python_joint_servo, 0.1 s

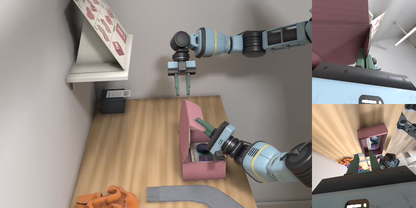R joints 70 38 -42 60 90 -93 -77, 568 -297 988, -1 58 -82, -100 -1 0, 30. L joints 59 12 -96 73 -88 -61 34, 531 -66 976, 75 -50 43, -50 0 87, 2. Torso joints 503. Base. Camera 656 1286 1716, 1 -90 -44, -100 1 -5
right.servo_j([1.225, 0.660, -0.735, 1.050, 1.571, -1.627, -1.351])
right.gripper.move(0.030)
left.servo_j([1.038, 0.205, -1.673, 1.270, -1.542, -1.063, 0.592])
left.gripper.move(0.002)
torso.move(0.503)
base.move(0.000, 0.000, 0.000)

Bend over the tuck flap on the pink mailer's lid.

left.servo_j([1.029, 0.236, -1.636, 1.361, -1.443, -1.000, 0.516])
left.gripper.move(0.036)
